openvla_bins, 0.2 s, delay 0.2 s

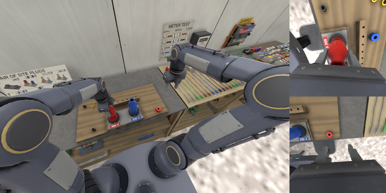R 158 -51 587, 0 62 78, 94 -27 21, 63. L -222 87 607, 0 62 79, -10 -78 62, 58. Base. Camera 678, 0 -62 -78

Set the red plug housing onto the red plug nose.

128 128 128 128 128 128 145 128 128 129 128 128 128 112 128 128 128
